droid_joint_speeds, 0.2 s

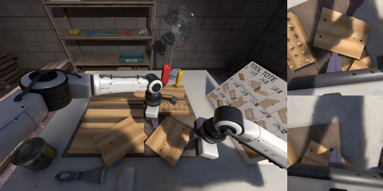R joints 30 50 -43 132 -122 100 166, 342 -194 28, 9 11 -99, -97 25 -6, 0. L joints 86 2 -103 71 98 -72 -37, 459 -61 28, -9 -11 -99, -97 25 6, 0. Torso joints 314. Base. Head 0 43. Camera 152 0 528, 73 0 -68, 0 -100 0

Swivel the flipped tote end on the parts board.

[0.05, -0.02, 0.02, 0.04, 0.04, 0.07, 0.04, 1.00, 0.03, 0.01, 0.02, 0.04, 0.01, -0.02, 0.03, 1.00, 0.000, 0.000, 0.000, 0.00, 0.00, 0.00]
